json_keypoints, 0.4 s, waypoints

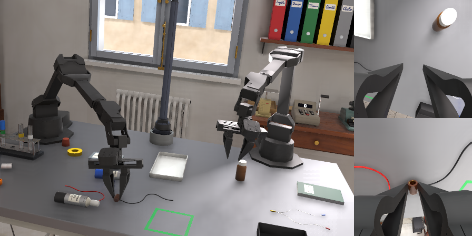R 518 -88 19, 28 11 -95, 1 99 12, 15. L 387 248 119, 2 -11 -99, -7 99 -11, 34. Camera 1418 67 527, -96 -1 -28, -3 100 9
{"right": {"points": [484.4, -101.1, 133.2, 517.4, -105.1, 16.5, 517.8, -70.2, 20.8]}, "left": {"points": [384.9, 260.4, 238.5, 385.0, 274.4, 116.3, 388.8, 220.9, 122.1]}}

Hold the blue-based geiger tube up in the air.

{"right": {"points": [422.1, -30.9, 161.4, 456.5, -27.6, 45.8, 455.6, -2.6, 49.0]}, "left": {"points": [385.2, 260.1, 238.6, 385.3, 274.1, 116.4, 389.1, 220.5, 122.2]}}
